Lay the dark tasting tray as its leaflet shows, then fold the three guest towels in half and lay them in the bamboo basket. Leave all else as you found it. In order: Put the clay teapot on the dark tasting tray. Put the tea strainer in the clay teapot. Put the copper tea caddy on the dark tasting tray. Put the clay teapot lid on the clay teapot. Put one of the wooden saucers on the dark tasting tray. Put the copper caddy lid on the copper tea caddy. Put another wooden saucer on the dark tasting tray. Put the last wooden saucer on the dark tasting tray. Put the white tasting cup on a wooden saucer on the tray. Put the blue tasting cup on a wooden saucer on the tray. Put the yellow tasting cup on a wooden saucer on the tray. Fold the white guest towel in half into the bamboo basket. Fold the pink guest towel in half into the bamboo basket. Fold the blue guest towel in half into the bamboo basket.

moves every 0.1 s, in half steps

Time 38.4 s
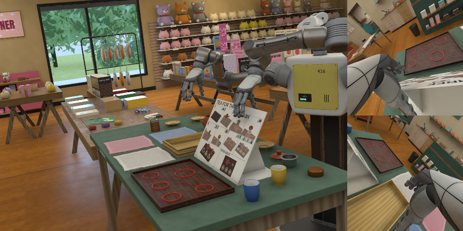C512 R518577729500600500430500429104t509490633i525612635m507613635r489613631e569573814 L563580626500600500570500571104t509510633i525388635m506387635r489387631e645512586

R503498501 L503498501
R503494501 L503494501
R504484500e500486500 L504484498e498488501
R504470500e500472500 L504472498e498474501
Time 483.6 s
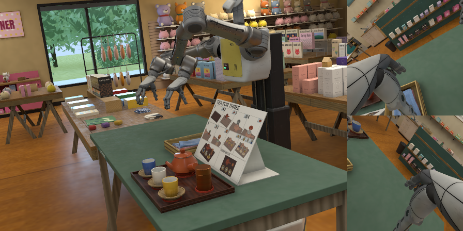C512 R451588793499600500424499434104t509490633i525612635m507612635r489613632e487535898 L490587741500600500584500555104t509510633i524392636m506388636r488387632e524482690

done
